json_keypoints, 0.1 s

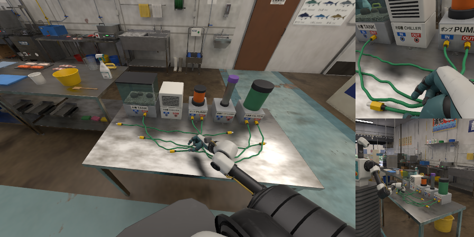R 402 -263 68, 28 63 -73, 92 -40 0, 15, tips 15 26 124, 15 68 125, 6 44 74, -10 40 66, -21 39 59. Base. Head -24 42. Camera 84 -35 659, 66 -30 -69, -41 -91 1
{"arm": {"points": [368.5, -338.0, 155.1, 385.7, -255.8, 67.7, 417.5, -269.7, 67.7], "thumb": [15.3, 26.1, 124.3], "index": [15.2, 67.9, 125.3], "middle": [6.4, 43.5, 74.0], "ring": [-9.9, 40.5, 66.0], "little": [-21.1, 39.4, 59.3]}, "base": [0.0, 0.0, 0.000], "head": [-0.419, 0.733]}

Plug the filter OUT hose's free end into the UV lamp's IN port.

{"arm": {"points": [368.6, -338.0, 154.9, 386.2, -255.8, 67.5, 417.6, -269.6, 67.6], "thumb": [15.4, 25.9, 124.3], "index": [15.2, 67.5, 125.2], "middle": [6.4, 43.6, 74.2], "ring": [-10.0, 40.4, 65.1], "little": [-20.8, 39.4, 59.4]}, "base": [9.9, 25.7, 0.017], "head": [-0.418, 0.733]}
